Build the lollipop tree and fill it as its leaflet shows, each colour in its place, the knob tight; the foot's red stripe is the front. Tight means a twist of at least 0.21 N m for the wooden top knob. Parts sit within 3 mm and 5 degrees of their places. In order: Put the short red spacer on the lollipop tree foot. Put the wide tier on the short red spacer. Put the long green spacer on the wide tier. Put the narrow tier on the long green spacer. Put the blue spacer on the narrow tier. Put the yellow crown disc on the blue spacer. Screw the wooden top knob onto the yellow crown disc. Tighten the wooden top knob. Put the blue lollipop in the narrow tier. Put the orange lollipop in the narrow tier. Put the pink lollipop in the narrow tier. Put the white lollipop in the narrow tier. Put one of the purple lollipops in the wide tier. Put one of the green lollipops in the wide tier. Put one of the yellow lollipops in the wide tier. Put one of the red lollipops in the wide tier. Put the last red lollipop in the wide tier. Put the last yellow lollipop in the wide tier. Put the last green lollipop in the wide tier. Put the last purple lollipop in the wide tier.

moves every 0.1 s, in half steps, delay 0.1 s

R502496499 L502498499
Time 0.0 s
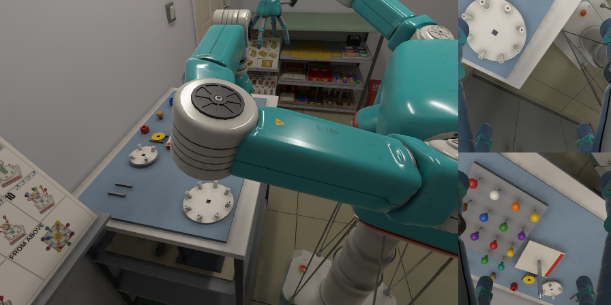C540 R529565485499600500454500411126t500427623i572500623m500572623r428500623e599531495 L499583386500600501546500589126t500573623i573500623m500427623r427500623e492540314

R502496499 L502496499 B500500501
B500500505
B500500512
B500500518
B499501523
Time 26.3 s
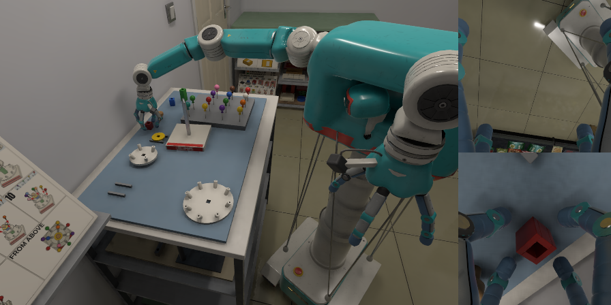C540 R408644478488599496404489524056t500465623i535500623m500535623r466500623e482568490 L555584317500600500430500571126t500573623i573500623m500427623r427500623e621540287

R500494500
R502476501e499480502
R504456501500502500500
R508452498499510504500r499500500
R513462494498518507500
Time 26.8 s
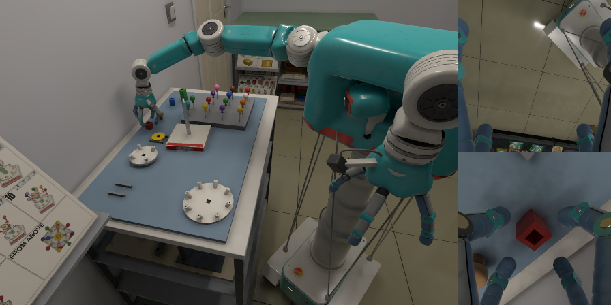C540 R408638478487599496404489526057t500465623i535500623m500535623r466500623e483564490 L555584317500600500430500571126t500573623i573500623m500427623r427500623e621540287

R515472494496526509500
R515480494496532509500
R515484494497534511500
R516486491497532511500
R518486491495532512500
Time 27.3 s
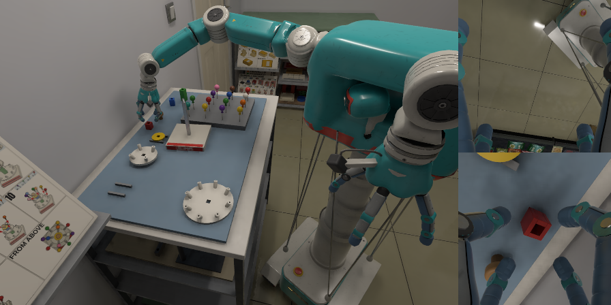C540 R411633476477597498416481551057t500465623i535500623m500535623r465500623e487555498 L555584317500600500430500571126t500573623i573500623m500427623r427500623e621540287

R519484493495534512500
R517484493497534511500
R516486491497534511500
R516486491496532509500
R516486491496530509500
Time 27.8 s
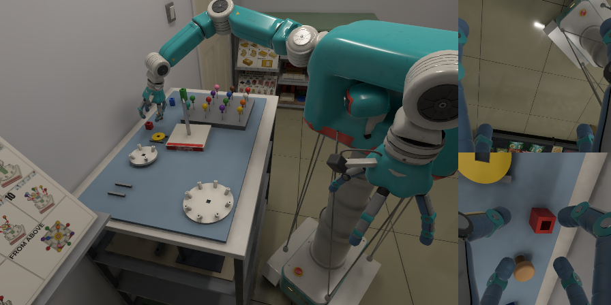C540 R416630473467594504438475575057t500465623i535500623m500535623r465500623e491549503 L555584317500600500430500571126t500573623i573500623m500427623r427500623e621540287

R513488494496524507500
R508492498497516505500
R504494499
R502496499501502502500
hold
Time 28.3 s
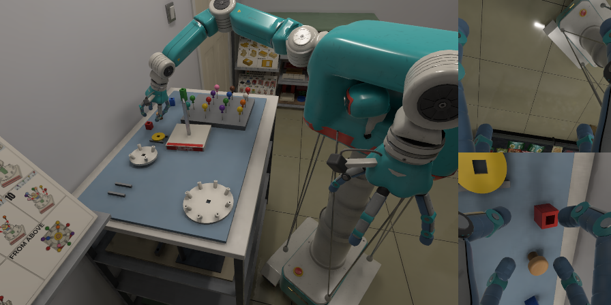C540 R418628472463593507452474584057t500465623i535500623m500535623r465500623e493547504 L555584317500600500430500571126t500573623i573500623m500427623r427500623e621540287

hold
Rt500508500r509500500
Rt500517500i500500501r509500502
Rr509500501
Rr510500500
Rr510500499
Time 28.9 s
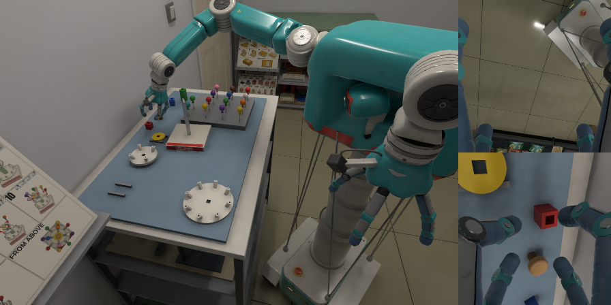C540 R418628472463592507452474584043t500478623i535500623m500535623r472500624e493547504 L555584317500600500430500571126t500573623i573500623m500427623r427500623e621540287

Rr507500499
hold
hold
hold
R497510511
R494526522
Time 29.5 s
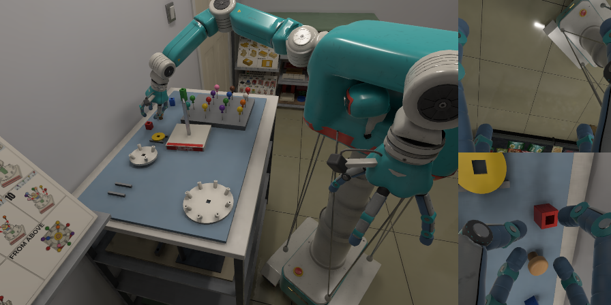C540 R418628472463592507452474584040t500482623i535500624m500535623r481500623e493547504 L555584317500600500430500571126t500573623i573500623m500427623r427500623e621540287

R489538522
R486542516
R484544510
R483542507
R485536504500500500500
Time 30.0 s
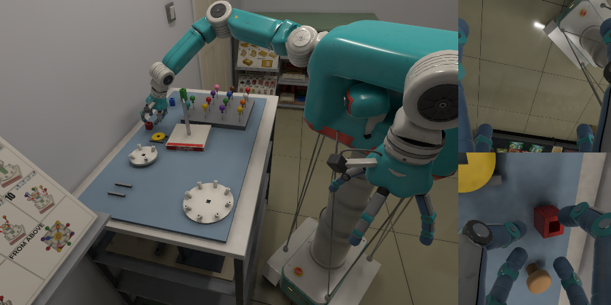C540 R414639477463593507452474584040t500482623i535500624m500535623r481500623e490553502 L555584317500600500430500571126t500573623i573500623m500427623r427500623e621540287

R488528503
R494512502
hold
hold
Ri488500500m500489500
hold
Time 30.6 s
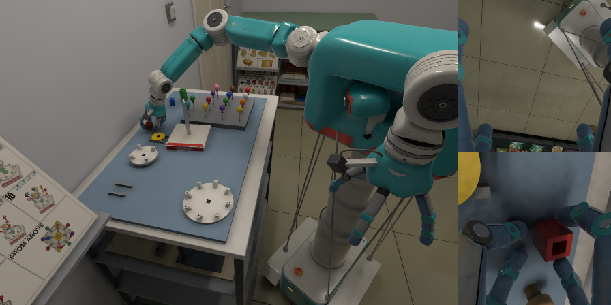C540 R412646477463593507452474584040t500482623i535500624m500535623r481500623e488558499 L555584317500600500430500571126t500573623i573500623m500427623r427500623e621540287

Rt500499501i489500499m500489500
hold
Ri495500499m500494499
R501498502t500498501i493500499m500492499
Ri491500498m500490498
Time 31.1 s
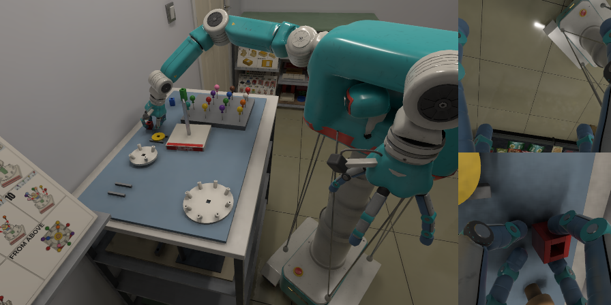C540 R412645477463593507452474584029t500482623i524500624m500524624r481500623e488557499 L555584317500600500430500571126t500573623i573500623m500427623r427500623e621540287

Ri489500497m500488497
Ri488500496m500487496
Rt500498500i487500495m500486495
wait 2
R510480499t500501500i498500499m500499499
R518458497t500502499i497500498m500498497
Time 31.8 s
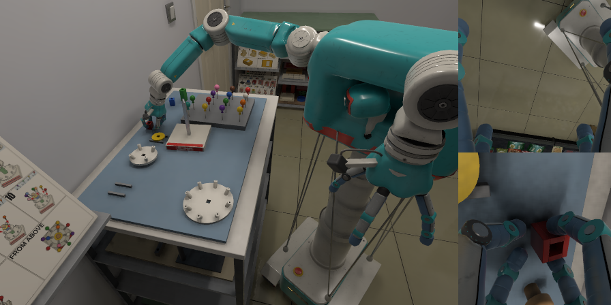C540 R412645477463593508452474584029t500480623i523500624m500522624r481500623e488557499 L555584317500600500430500571126t500573623i573500623m500427623r427500623e621540287

R522438496t500502500i495500497m500498497
R526430495i493500496m500496496
R524424496i491500496m500493497
R521416492499498498500i490500497m500490497
R521408492499496498500
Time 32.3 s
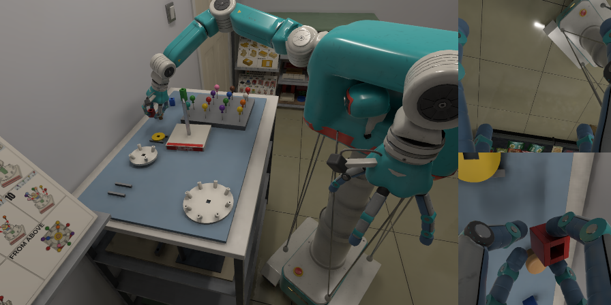C540 R418628476463593507452474584029t500482623i522500622m500525622r481500623e493548505 L555584317500600500430500571126t500573623i573500623m500427623r427500623e621540287

R524404489500496500500
R539410483500496500500
R555422475500496500500
R568440469500496500500
R579456464499496498500e535480522
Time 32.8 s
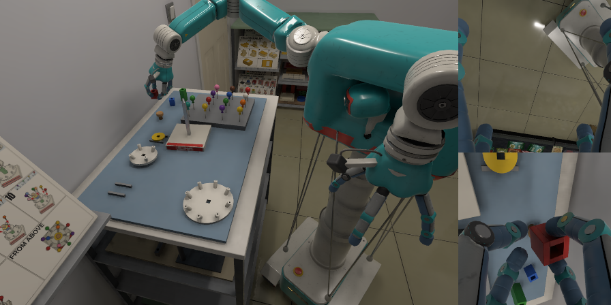C540 R429605470462592506449474582029t500482623i522500623m500524623r481500623e502537511 L555584317500600500430500571126t500573623i573500623m500427623r427500623e621540287

R585468461499496498500
R586476458500496500500
R583480461500496500500
R576482465
R557486474499498498500
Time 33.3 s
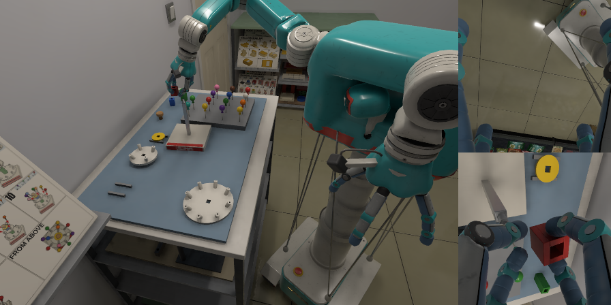C540 R451598459462592505446474580029t500482623i522500623m500524623r481500623e511532515 L555583317500600500430500571126t500573623i573500623m500427623r427500623e621540287

R539490483
R521492492
hold
hold
R500498500
R500500500
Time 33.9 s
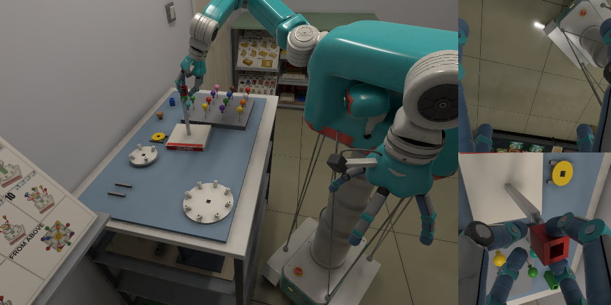C540 R459596456463593504445474579029t500482623i522500623m500524623r481500623e513531516 L555584317500600500430500571126t500573623i573500623m500427623r427500623e621540287

R496508499499504504500
R493518496498510507500
R495526497497508505500
R498530501499502502500
R500526500
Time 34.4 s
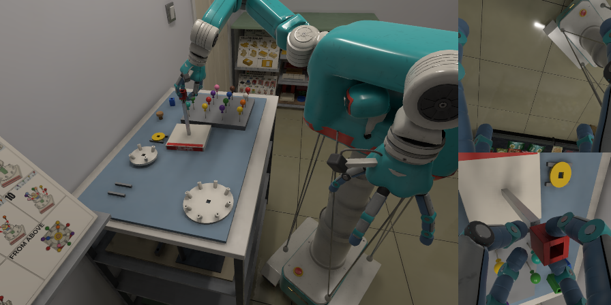C540 R457601455460592505449474582029t500482623i522500623m500524623r481500623e511532515 L555584317500600500430500571126t500573623i573500623m500427623r427500623e621540287

R500518500
R500508500
R502500501i500500501m500496500
Rt500499500m500494501
Ri499500500m500491500
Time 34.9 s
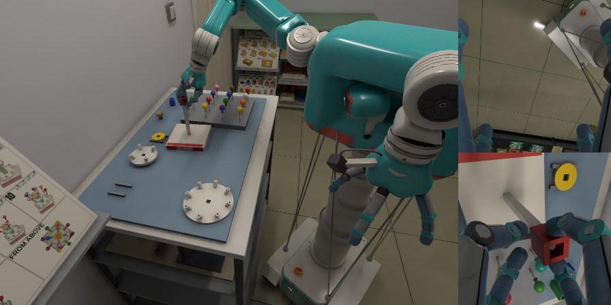C540 R457606455460591505450474582029t500482623i522500623m500525623r481500623e509533514 L555584317500600500430500571126t500573623i573500623m500427623r427500623e621540287

R500500500i496500499m500489499
R500516500i495500497m500486496
R500536500i493500496m500486494
R502550499498500501500
R502560499
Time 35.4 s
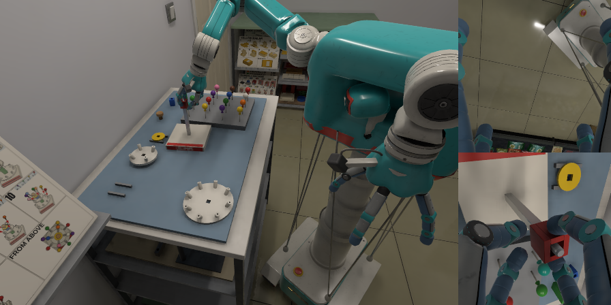C540 R457610456460591505450473582028t500481623i523500623m500523625r481500623e508534514 L555583317500600500430500571126t500573623i573500623m500427623r427500623e621540287

R501566498i498500500m500499498
R499566498498502501500i496500500m500498497
R500564500i494500500m500498497
R502562501i492500499m500494496
R502554501i492500498m500491496
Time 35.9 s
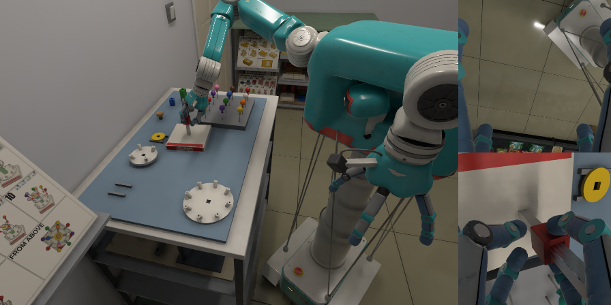C540 R457628455460591504451474583030t500481623i523500624m500525623r481500623e501540510 L555584317500600500430500571126t500573623i573500623m500427623r427500623e621540287

R501542502498500499500i492500497m500488496
R501530502
R502520501500500500500
R502510501i499500499m500497501
Ri499500498m500494501
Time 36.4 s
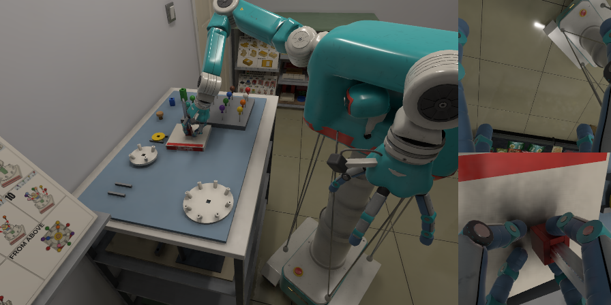C540 R457640455460592503450476583029t500481623i522500624m500524623r481500623e496545508 L555583317500600500430500571126t500573623i573500623m500427623r427500623e621540287

R501500502i499500497m500491501r500500501
Ri497500496m500488498
Ri507500498m500501500r499500501
Ri511500500m500508499
Ri514500501m500508498r497500501
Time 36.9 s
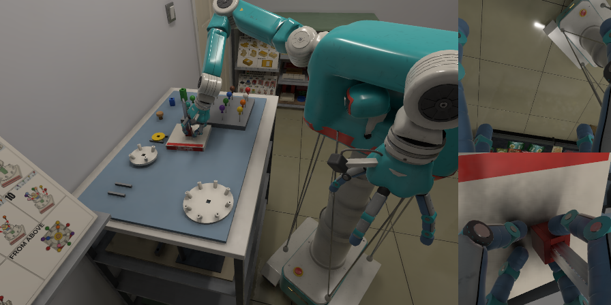C540 R457640455460592503451475583030t500482623i526500621m500525625r483500623e496546508 L555584317500600500430500571126t500573623i573500623m500427623r427500623e621540287

Rt500498501i509500502m500508498r496500502
Ri501500502m500505500r495500502
Ri496500501m500501501
Rr494500502
hold
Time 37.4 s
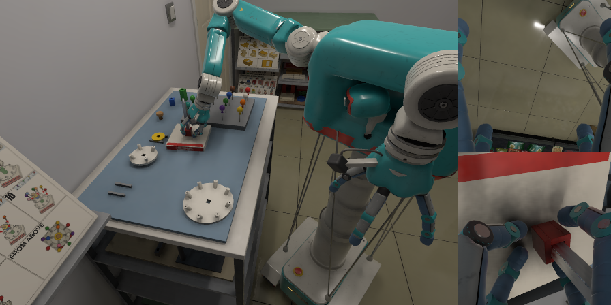C540 R457640455460592503450475583038t500482623i534500624m500533625r483500623e496546508 L555584317500600500430500571126t500573623i573500623m500427623r427500623e621540287

hold
hold
R511478501
R520456499
R529440486t500501500r502500499
R540438471t500501499m500501499
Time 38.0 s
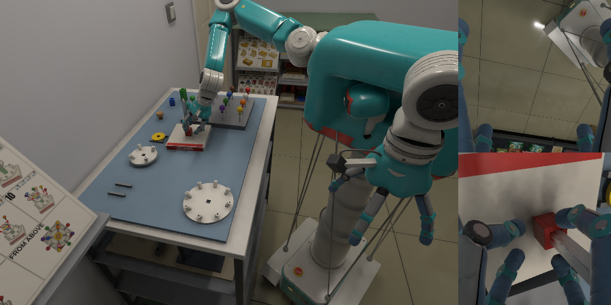C540 R460634455460592503451475583038t500480624i532500624m500532625r478500625e498543509 L555584317500600500430500571126t500573623i573500623m500427623r427500623e621540287

R545452444i501500499
R543468422500502500500
R532480411501510496500m500501499e440542439
R519488410500520492500
R507492405499528490500
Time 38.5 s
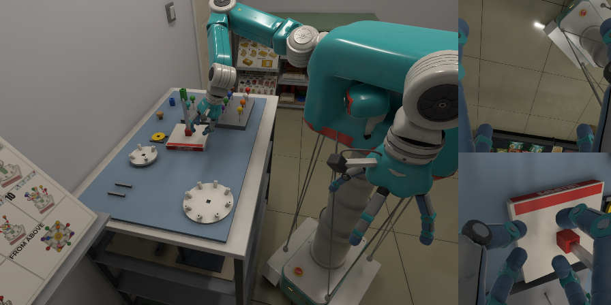C540 R471625433463593506456477587038t500481623i533500623m500533623r481500623e488549498 L555584317500600500430500571126t500573623i573500623m500427623r427500623e621540287

R504496401499532488500
R502496398499534488500
R499496397499534488500
R499498395499534488500
R499498395499534488500
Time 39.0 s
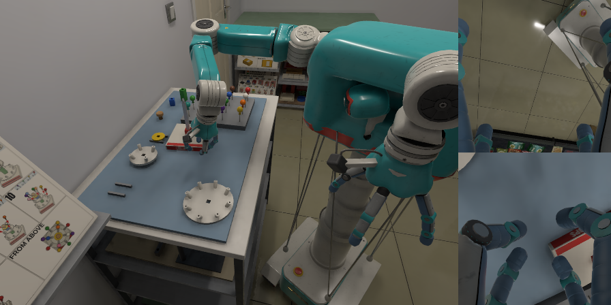C540 R471625408477596515481481596038t500481623i533500623m500533623r481500623e477558475 L555584317499600500430500571126t500573623i573500623m500427623r427500623e621540287

R499498397499532488500
R499498397499532488500
R499498395499534488500
R499498397499534490500
R500498401497532490500
